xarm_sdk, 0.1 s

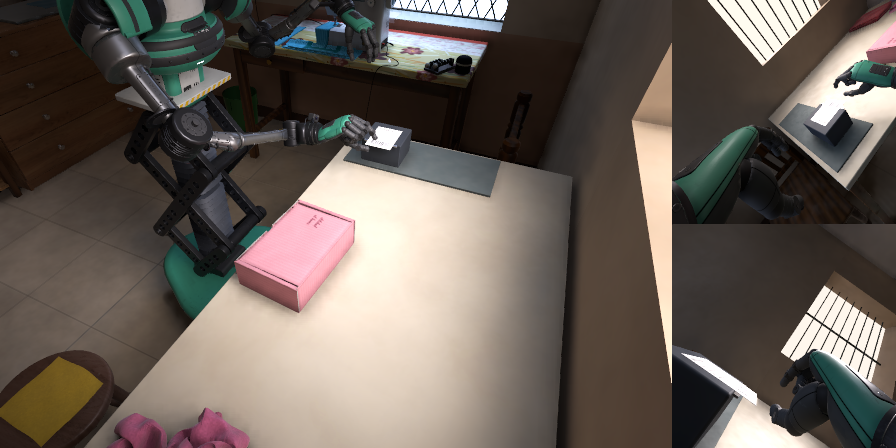R 551 80 110, 87 14 -48, 47 8 88, 16, tips 16 25 124, 16 68 124, 6 43 74, -10 40 66, -22 39 60. L 405 368 226, 20 -6 -98, -92 33 -21, 65, tips 15 -6 124, 24 -87 126, 7 -87 125, -10 -40 66, -22 -39 60. Base. Camera 891 -869 697, -32 68 -66, 91 42 0
right.set_servo_cartesian([551.1, 80.0, 109.7, 118.6, 0.2, 99.1])
right.set_gripper_position(138)
right.move_thumb(15.5, 25.0, 123.6)
right.move_index(15.9, 67.9, 124.5)
right.move_middle(6.0, 43.2, 73.9)
right.move_ring(-9.8, 40.2, 65.6)
right.move_little(-21.7, 39.1, 59.6)
left.set_servo_cartesian([405.3, 367.5, 225.7, -168.1, 0.6, -109.9])
left.set_gripper_position(579)
left.move_thumb(15.0, -6.5, 124.4)
left.move_index(24.0, -86.7, 125.5)
left.move_middle(6.8, -86.9, 125.5)
left.move_ring(-10.1, -39.8, 66.0)
left.move_little(-21.7, -39.2, 59.7)
base.move(0.0, 0.0, 0.0)

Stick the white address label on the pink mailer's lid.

right.set_servo_cartesian([551.4, 80.2, 102.7, 117.0, 0.2, 99.1])
right.set_gripper_position(164)
right.move_thumb(15.5, 22.9, 123.9)
right.move_index(15.3, 69.9, 124.8)
right.move_middle(6.5, 43.2, 74.3)
right.move_ring(-9.8, 40.4, 66.5)
left.set_servo_cartesian([405.3, 367.7, 225.7, -168.1, 0.6, -109.9])
left.set_gripper_position(581)
left.move_thumb(15.1, -6.7, 124.3)
left.move_index(23.9, -86.0, 125.5)
left.move_middle(6.8, -87.1, 125.5)
left.move_ring(-10.2, -39.8, 66.1)
left.move_little(-21.6, -39.6, 58.9)
base.move(0.0, 0.1, 0.0)
